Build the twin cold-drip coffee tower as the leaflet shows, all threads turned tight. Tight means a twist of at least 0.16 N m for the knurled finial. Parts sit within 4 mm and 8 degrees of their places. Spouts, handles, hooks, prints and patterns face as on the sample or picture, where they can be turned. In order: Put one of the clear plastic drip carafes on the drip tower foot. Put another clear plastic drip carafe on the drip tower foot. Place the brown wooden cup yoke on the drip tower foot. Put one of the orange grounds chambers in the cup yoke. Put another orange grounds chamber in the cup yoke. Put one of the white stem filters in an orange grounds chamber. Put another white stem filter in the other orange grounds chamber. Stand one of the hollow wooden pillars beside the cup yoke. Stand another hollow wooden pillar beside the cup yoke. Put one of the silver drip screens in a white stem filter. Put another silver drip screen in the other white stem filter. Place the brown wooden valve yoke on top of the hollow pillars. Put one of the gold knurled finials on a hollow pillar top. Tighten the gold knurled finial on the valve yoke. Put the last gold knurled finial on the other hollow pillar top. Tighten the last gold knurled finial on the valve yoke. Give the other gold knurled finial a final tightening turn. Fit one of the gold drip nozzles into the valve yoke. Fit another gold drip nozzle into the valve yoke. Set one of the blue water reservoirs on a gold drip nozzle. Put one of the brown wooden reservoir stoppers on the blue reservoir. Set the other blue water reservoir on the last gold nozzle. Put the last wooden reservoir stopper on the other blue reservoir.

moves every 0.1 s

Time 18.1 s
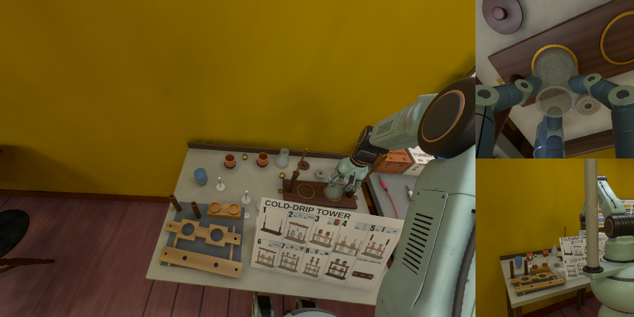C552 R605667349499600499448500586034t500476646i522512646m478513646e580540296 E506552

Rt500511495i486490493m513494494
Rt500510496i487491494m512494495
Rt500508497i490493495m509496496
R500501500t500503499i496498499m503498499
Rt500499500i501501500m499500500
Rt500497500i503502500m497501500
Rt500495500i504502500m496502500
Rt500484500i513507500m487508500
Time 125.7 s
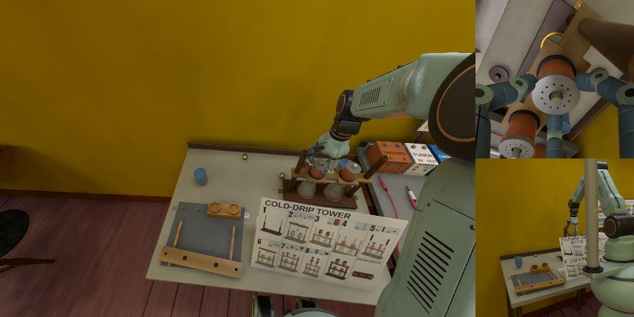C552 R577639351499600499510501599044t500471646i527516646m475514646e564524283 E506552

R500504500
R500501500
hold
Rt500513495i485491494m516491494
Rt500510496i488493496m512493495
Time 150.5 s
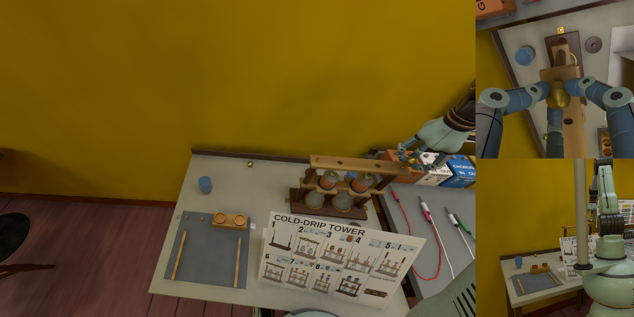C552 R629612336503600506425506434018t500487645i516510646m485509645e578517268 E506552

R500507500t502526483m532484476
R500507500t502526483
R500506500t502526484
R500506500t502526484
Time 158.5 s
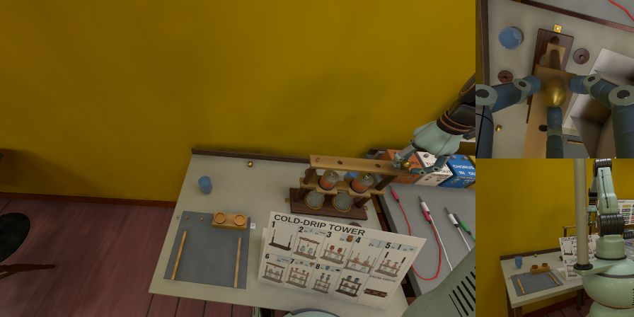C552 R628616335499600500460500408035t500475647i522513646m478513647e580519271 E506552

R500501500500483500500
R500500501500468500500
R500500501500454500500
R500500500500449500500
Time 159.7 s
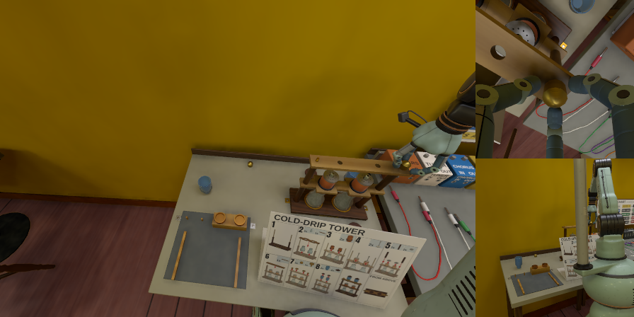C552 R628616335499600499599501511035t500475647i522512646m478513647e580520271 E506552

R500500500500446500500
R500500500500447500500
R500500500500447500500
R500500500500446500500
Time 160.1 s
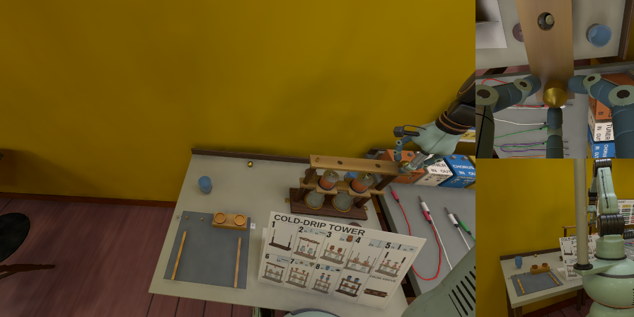C552 R628616335500600500560500580035t500475647i522512646m478513647e580520271 E506552

R500500500500447500500
R500500500500447500500
R500500500500446500500
R500500500500447500500
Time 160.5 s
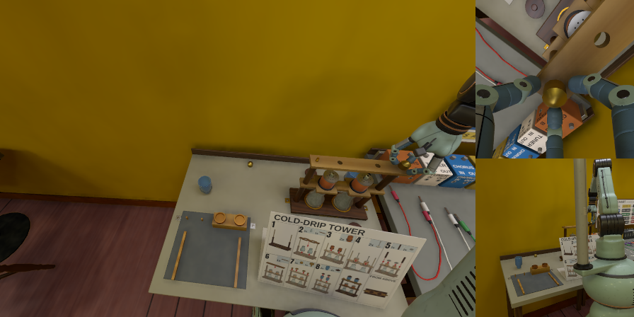C552 R628616335499600500484500599035t500475647i522512646m478513647e580520271 E506552

R500500500500446500500
R500500500500447500500
R500500500500446500500
R500500500500447500500
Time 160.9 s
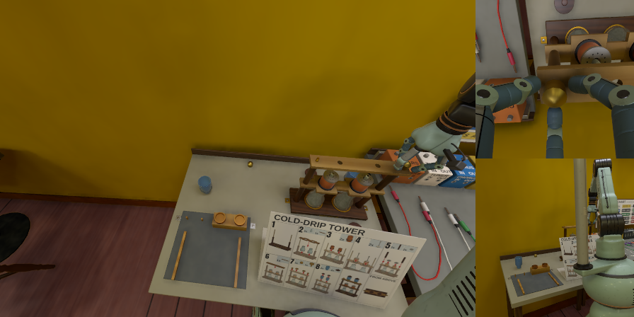C552 R628616335499600500417499556035t500475647i522512646m478513647e580520271 E506552

R500500500500447500500
R500500500500447499500
R500500500500446499500
R500500500500447500500
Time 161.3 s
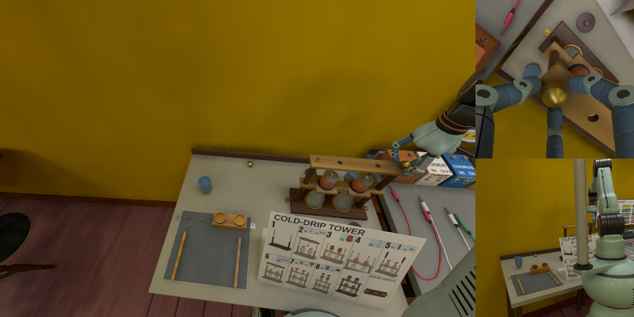C552 R628616335499600500402499479035t500475647i522512646m478513647e580520271 E506552

R500500500500450500500
R500500500500469500500
R500500500
hold
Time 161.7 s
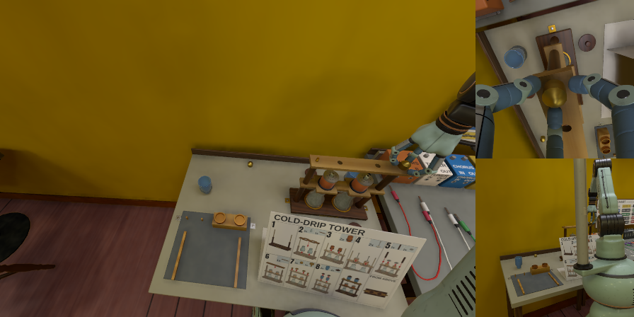C552 R628616335499600500423499436035t500475647i522512646m478513647e580520271 E506552

R500500500500500500500
hold
Rt500505500i496498500m505497500
hold
Rt500505500
Rt500505500i496498500m505497500
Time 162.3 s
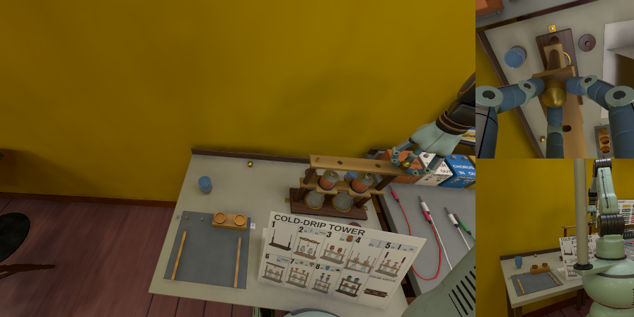C552 R628616335499600500423499436026t500479647i519511646m482510647e580520271 E506552

Rt500505500i496498500m505497500
Rt500501500i496498500m505497500
Rt500507497i493496497m508495496
Rt500519490i478487486m523487485
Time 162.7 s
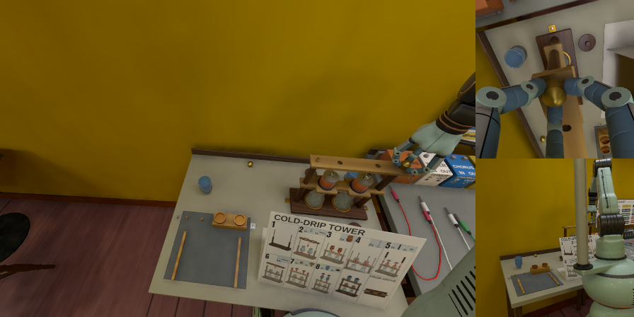C552 R628616335499600500423499436021t500481647i516510647m485509647e580520271 E506552

Rt500530481i466480472m534480470
Rt500532479i464479469m536479467
R501499500500504500500t500531480i465479470m535479468
R501499500500523500500t500530480m534478469
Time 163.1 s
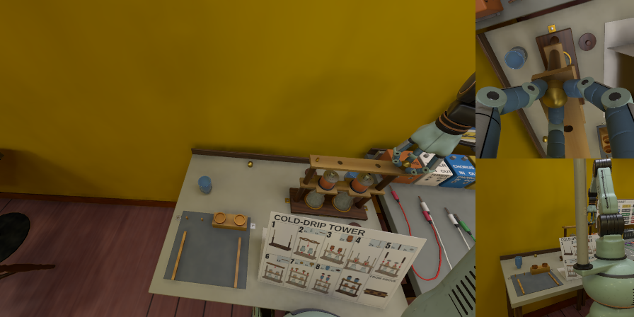C552 R628616335499600500419499441018t500483646i515510646m487510646e580520271 E506552

R500499499500544500500
R500499499500553500500i466479470
R500499499500555500500
R500499499500556500500
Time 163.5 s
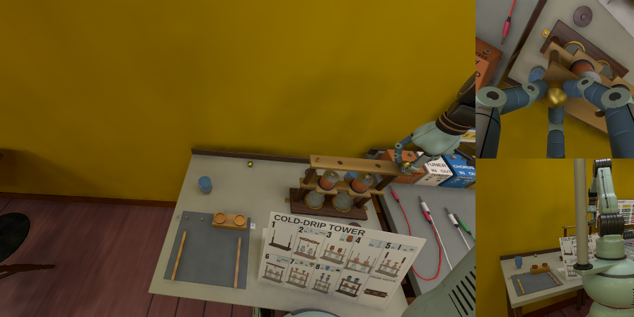C552 R628616335499600500401499517018t500483646i515509645m487510646e580520271 E506552

R500499499500555500500
R500499499500554500500
R500499500500554500500
R500499500500555501500
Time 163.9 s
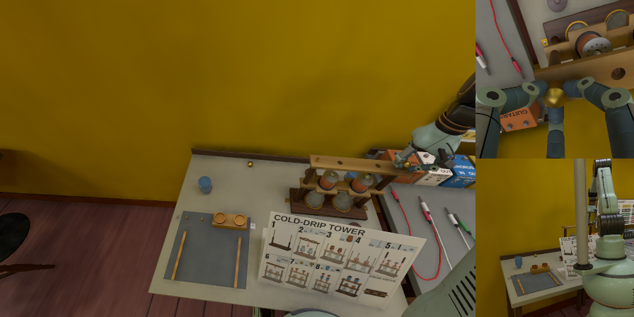C552 R628616335500600500446500584018t500483646i515509645m487510646e580520271 E506552

R500499499500555501500m533476469
R500499499500555500500
R500499500500554500500
R500499500500555500500
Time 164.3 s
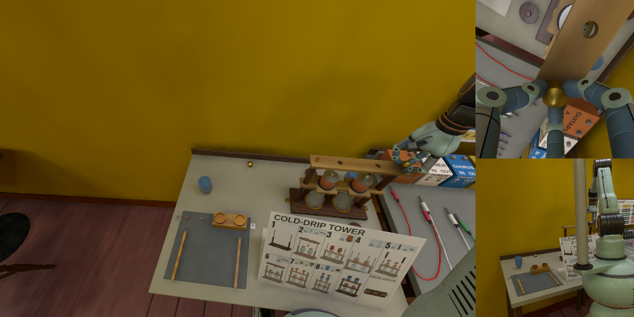C552 R628616335499600500526500596018t500483646i515509645m486509646e580520271 E506552

R500499500500555500500
R500499500500555500500
R500499500500554500500
R500499500500556500500
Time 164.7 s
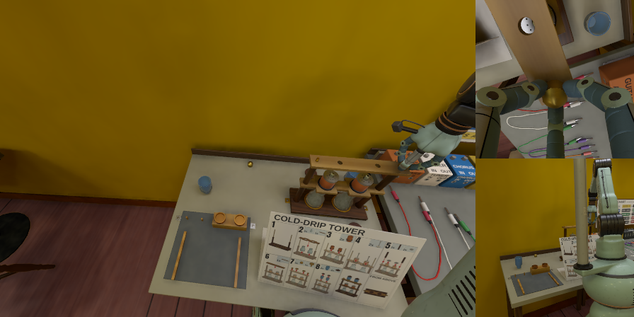C552 R628616335499600500589501545018t500483646i515509645m486509646e580520271 E506552

R500499500500555500500
R500499500500555500500i467478471
R500499500500554500500
R500499500501556500500
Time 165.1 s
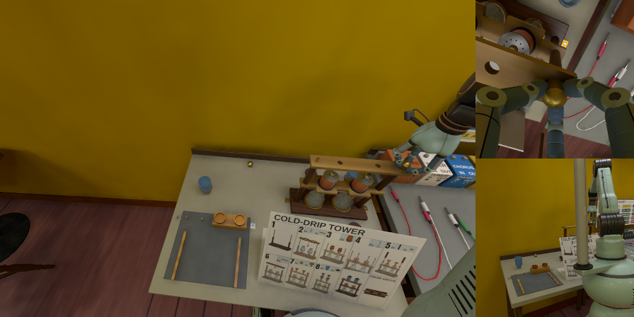C552 R628616335499600499597501474018t500483646i515509645m486509646e580520272 E506552

R500499500501555500500
R500499500500555500500
R500499500499554500500
R500499500500554500500
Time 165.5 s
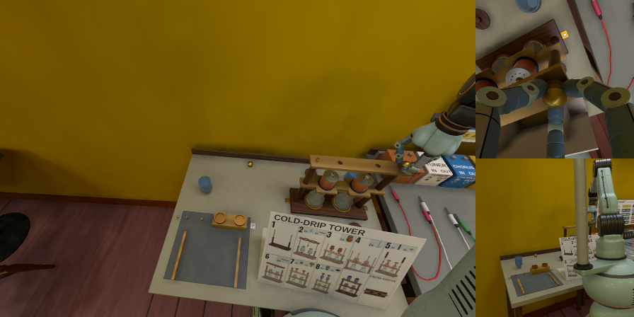C552 R628616335499600500536500407018t500483646i515509645m486509646e580520271 E506552

R500499500500555500500
R500499500500555500500m533475469
R500499500500552500500
R500499500500531500500
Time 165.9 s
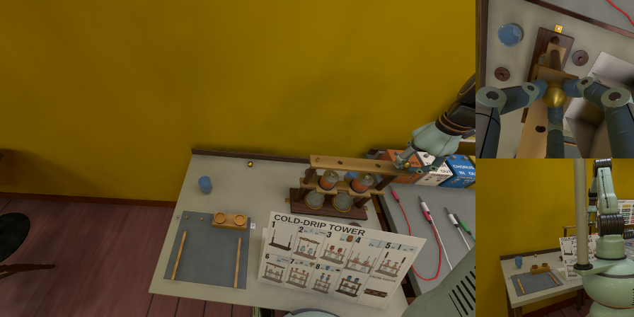C552 R628616335499600500461500408018t500483646i515509645m486509646e580520271 E506552

R501499500500511500500
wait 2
Rt500523487i474482480m527481479
Rt500508497i490493495m510492495
Rt500499500i501500500m499500500
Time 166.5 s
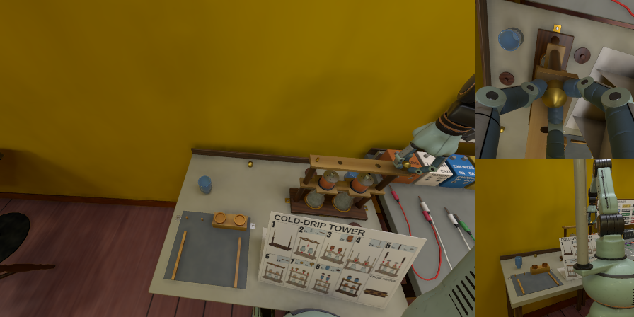C552 R628616335499600500457500410019t500482646i515509646m486509647e580520271 E506552

Rt500497500i503502500m497501500
Rt500495499i504502499m496502499
R500500500t500494500i505503500m494503499
Rm494503499
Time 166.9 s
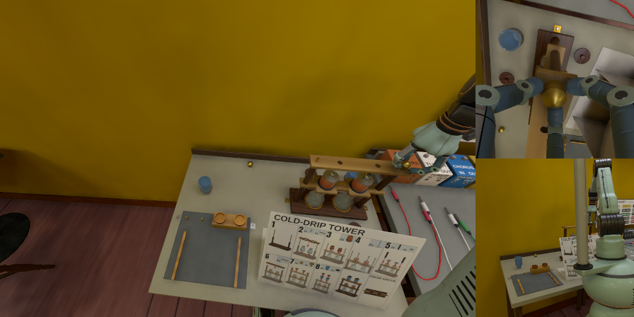C552 R628616335499600500457500410030t500476646i520512646m481512646e580520271 E506552

Ri503501501m496501500
R500500500500496500500m499500501
R500500500500477500500
R500500500500456500500
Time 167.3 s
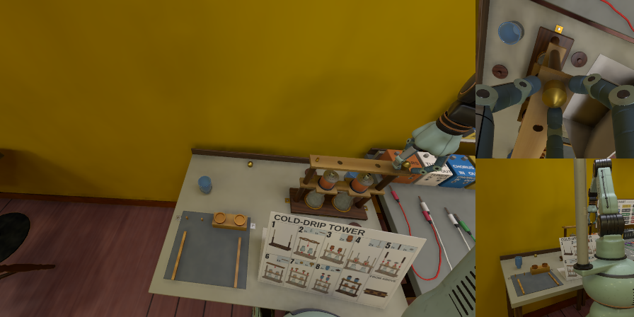C552 R628616335499600500481500402034t500475646i522513646m478513647e580520271 E506552

R500500500500447500500
R500500500500446500500
R500500500500445500500
R500500500500445500500
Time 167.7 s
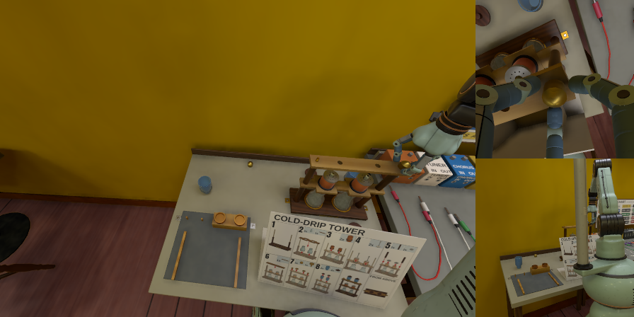C552 R628616335499600500559500419034t500475646i522513646m478512647e580520271 E506552

R500500500500444500500
R500500500500445500500
R500500500500445500500
R500500500501445500500
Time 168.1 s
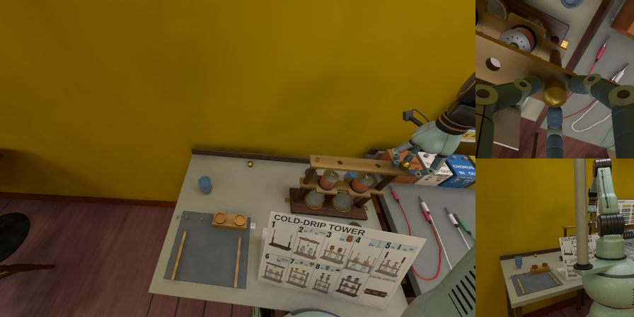C552 R628616335499600500599501490034t500475646i522513646m478512647e580520271 E506552

R500500500501445500500
R500500500500445500500
R500500500500445500500
R500500500500445500500
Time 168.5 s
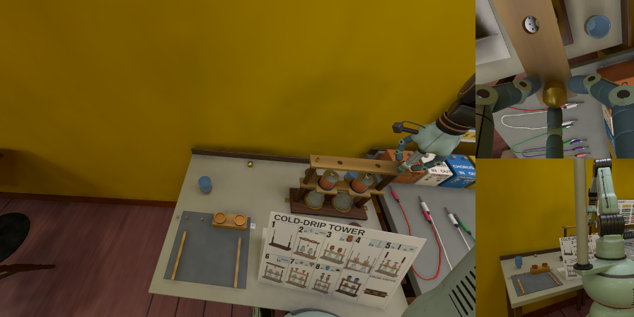C552 R628616335499600500574501567034t500475646i522513646m478512647e580520271 E506552

R500500500500445500500
R500500500500444500500
R500500500500445500500
R500500500500446500500
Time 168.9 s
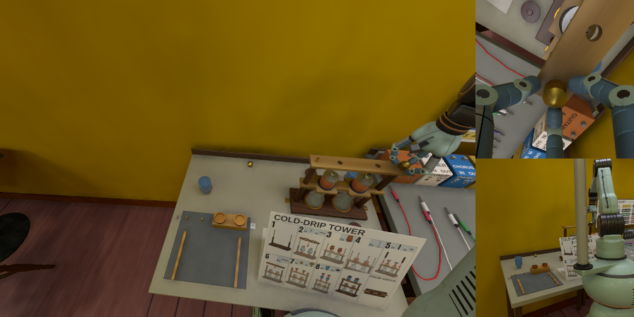C552 R628616335499600500500500600034t500475646i522513646m478512647e580520271 E506552

R500500500500446500500
R500500500500444499500
R500500500500445499500
R500500500500446500500
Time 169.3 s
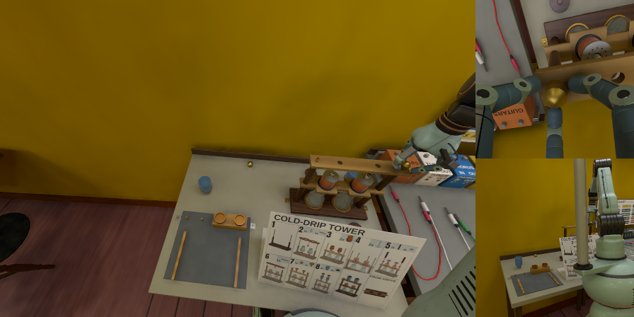C552 R628616335499600500426500567034t500475646i522513646m478512647e580520271 E506552

R500500500500446500500
R500500500500445500500
R500500500500445500500
R500500500500448500500
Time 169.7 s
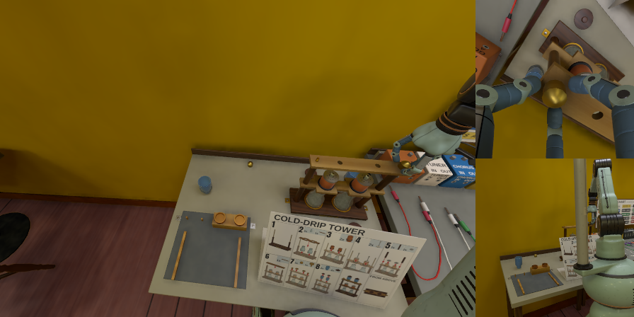C552 R628616335499600500400499490034t500475646i522513646m478512647e580520271 E506552

R500500500500469500500
R500500500500489500500
hold
hold
Rt500505500i496498500m505497500
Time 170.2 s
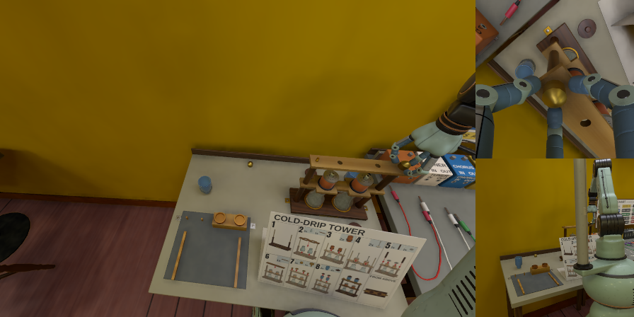C552 R628616335499600500404499472034t500475646i522513646m478512647e580520271 E506552

hold
Rt500505500i496498500m505497500
Rt500505500i496498500m505497500
Rt500505500i496498500m501499499
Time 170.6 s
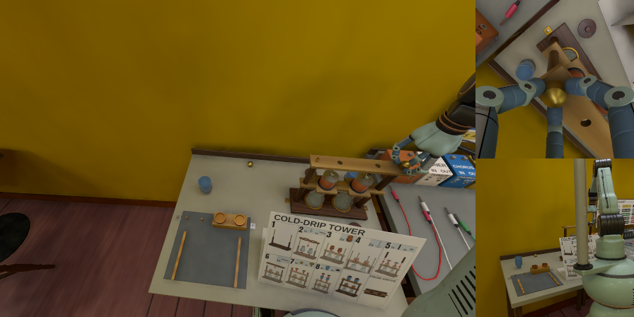C552 R628616335499600500404499472024t500480647i518510646m483510647e580520271 E506552

Rt500502500i496498500
Rt500505498i494496497m509495496
Rt500517491i480488487m524486486
R500501500500504500500t500524486i473484480m531482479
R500500500500523500500t500523487m529483480
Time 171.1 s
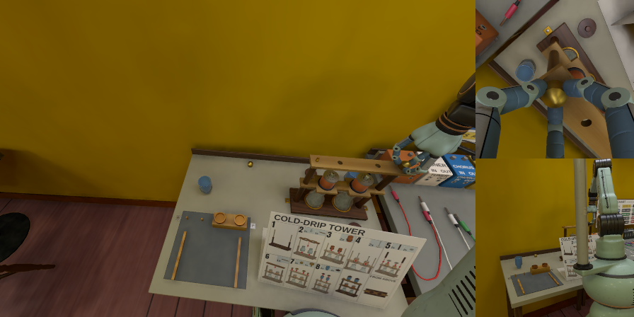C552 R628616335499600500403499474019t500483646i515509646m485509646e580520271 E506552

R500500500500544500500i474485482
R500500500500552500500t500523486i473484480m529481478
R500500500500554500500t500526484i470482476m531479475
R500500500500556500500t500529481i467480472m534478470
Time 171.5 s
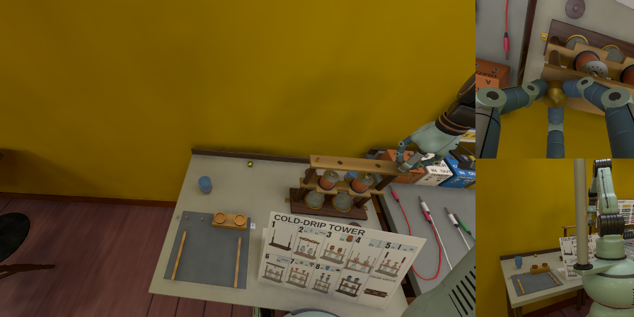C552 R628616335499600500411499546018t500483646i515509645m486510646e580520271 E506552

R500499500500555500500t500530480i466479470m535477468
R500499500500555500500m535477469
R500500500500556500500
R500499500500554501500
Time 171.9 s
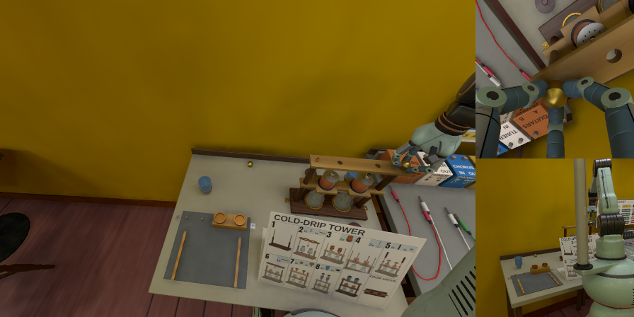C552 R628617335500600500475500597018t500483646i515509645m486510646e580520271 E506552

R500499500500554501500
R500500500500555500500
R500499500500555500500
R500499500500555500500
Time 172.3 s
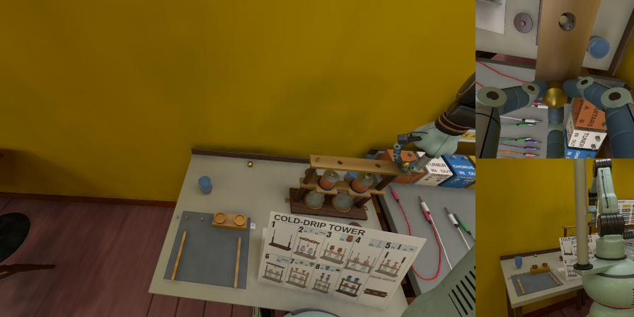C552 R628617335499600500555500584018t500483646i515509645m486510646e580520271 E506552

R500500500500555500500
R500499500500555500500m534476470
R500499500500555500500
R500500500500554500500
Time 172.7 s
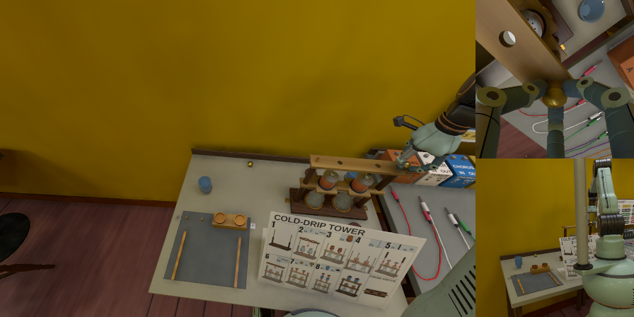C552 R628617335499600499597501526018t500483646i515509645m486509646e580520272 E506552

R500500500501556500500
R500499500501556500500
R500499500500556500500
R500500500500554500500
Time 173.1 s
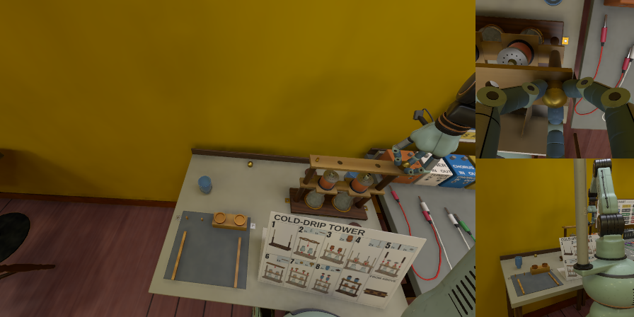C552 R628617335499600500578500437018t500483646i515509645m486509646e580520272 E506552

R500500500500555500500
R500499500500555500500
R500500500500555500500i466479471m534475469
R500500500500555500500
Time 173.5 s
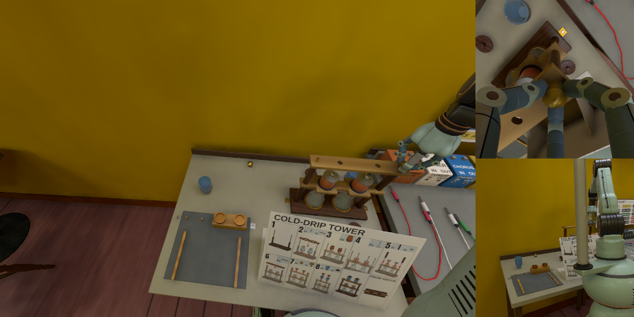C552 R628617335499600500506500400018t500483646i514509645m486509646e580520272 E506552

R500499500500552500500
R500500500500531500500
R500500500500511500500
Rt500528482i469480474m532476473
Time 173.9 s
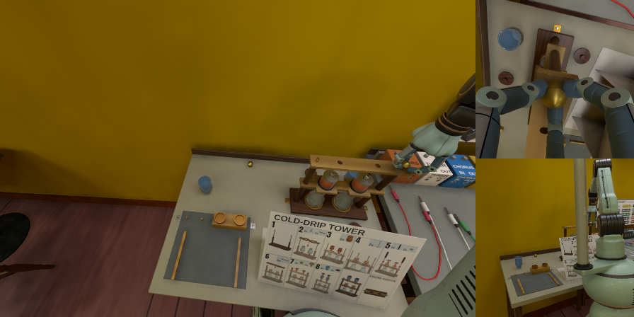C552 R628617335499600500457500409018t500483646i514509645m486509646e580520272 E506552

Rt500523487i475483481m525479480
Rt500517491i481487488m520485487
Rt500506498i493495497m507494497
Rt500499500i500501500m500501500
Rt500497500i502502500m498502500
Rt500496499i504502499m496502499
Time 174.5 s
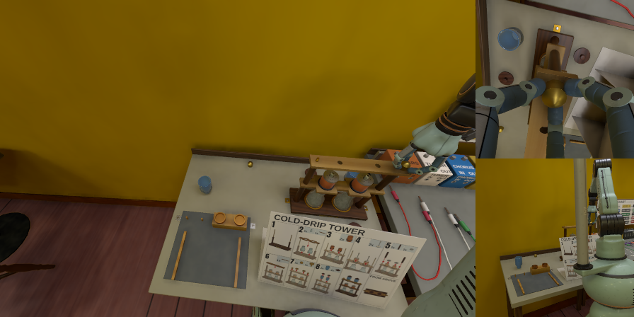C552 R628617335499600500458499409024t500480646i516511646m483511647e580520272 E506552

Rt500495500i505503500m494503500
R500500500i506502500
Ri503501501
R500500500500497500500m499500500
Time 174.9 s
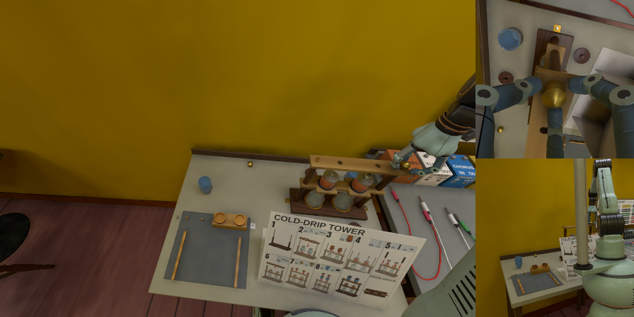C552 R628617335499600500458499409033t500476646i521513646m479513647e580520272 E506552

R500500500500477500500
R500500500500456500500
R500500500500447500500
R500500500500446500500
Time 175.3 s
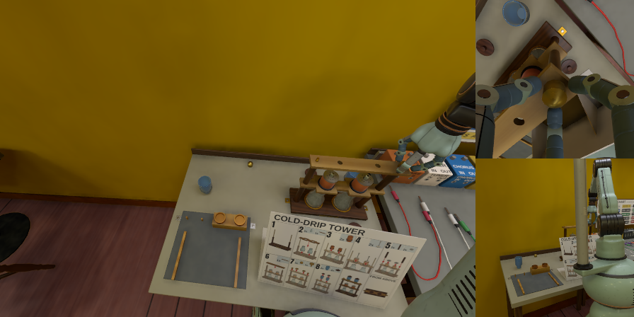C552 R628617335499600499522500402034t500476646i521512646m478513647e580520272 E506552

R500500500500445500500
R500500500501445500500
R500500500501445500500
R500500500500445500500
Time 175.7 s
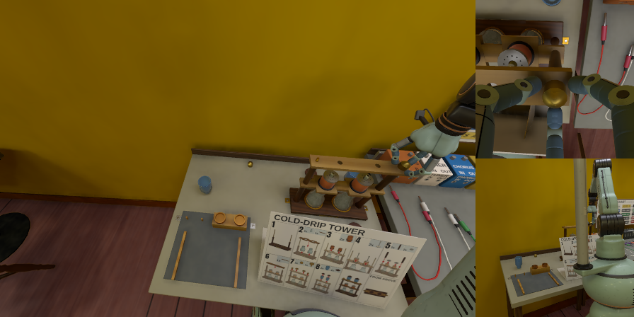C552 R628617335499600500587501451034t500476646i521512646m478513647e580520271 E506552

R500500500500446500500
R500500500500445500500
R500500500500445500500
R500500500500446500500
